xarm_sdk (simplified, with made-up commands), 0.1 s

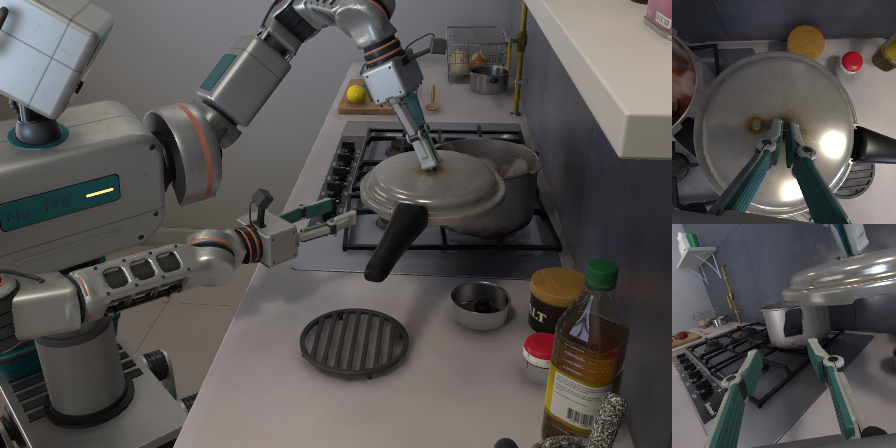R 440 401 1047, -4 100 -2, 100 4 0, 60. L 567 509 1165, 37 22 -90, 50 -87 -1, 6. Camera 1373 -286 1605, -72 53 -45, 60 80 -3
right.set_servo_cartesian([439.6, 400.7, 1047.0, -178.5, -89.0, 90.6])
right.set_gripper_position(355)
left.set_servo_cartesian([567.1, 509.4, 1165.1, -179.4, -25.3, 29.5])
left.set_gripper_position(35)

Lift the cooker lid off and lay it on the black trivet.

right.set_servo_cartesian([388.5, 363.1, 1054.6, -172.4, -87.6, 84.8])
left.set_servo_cartesian([579.8, 455.8, 1142.8, -180.4, -25.6, 29.8])
left.set_gripper_position(2)
